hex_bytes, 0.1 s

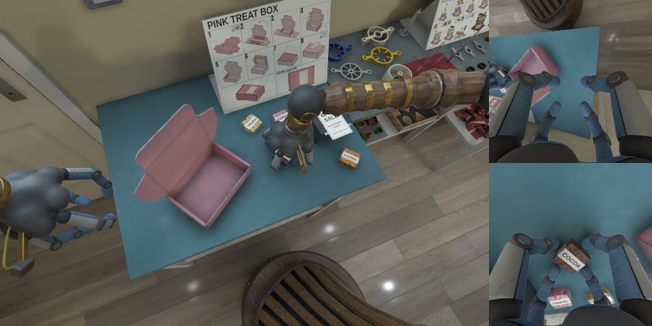R 147 744 338, 0 100 0, -83 0 56, 69, tips 0 -44 179, 44 0 179, 0 45 179, -46 0 179. L -317 547 110, 30 95 8, -42 21 -89, 63, tips 0 41 179, 41 0 179, 0 -42 179, -42 0 179. Base. Camera 763, 2 93 38, 100 -2 0

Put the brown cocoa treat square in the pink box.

800800800800800800B138008148007EA8008008007ED80080F800800800800800800800800ACD800800800800800800800800800800800800800800800
